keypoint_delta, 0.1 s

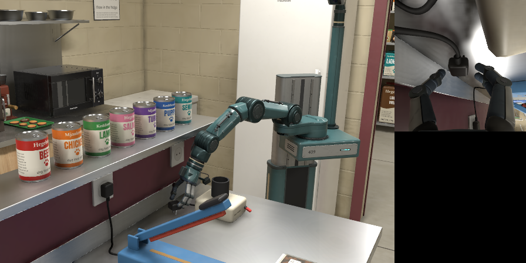R -58 644 1432, -43 87 -23, 54 4 -84, 51, tips 0 -33 123, 10 32 123, -10 32 123. Camera 1594, 0 27 96, 100 -2 0

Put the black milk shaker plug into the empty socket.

R496503500499501503503501495t500500500i500501500m500501500
